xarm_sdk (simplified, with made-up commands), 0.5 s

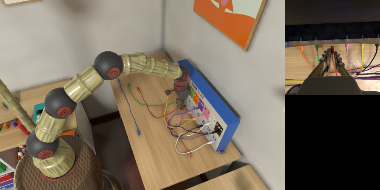R 776 3 63, 10 -2 -100, -17 -99 0, 11. Camera 242 -584 989, 29 62 -72, 88 -48 -6
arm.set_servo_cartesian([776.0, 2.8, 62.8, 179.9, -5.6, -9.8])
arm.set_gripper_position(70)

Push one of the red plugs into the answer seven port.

arm.set_servo_cartesian([786.5, 1.4, 64.7, 179.9, -6.0, -8.9])
arm.set_gripper_position(0)
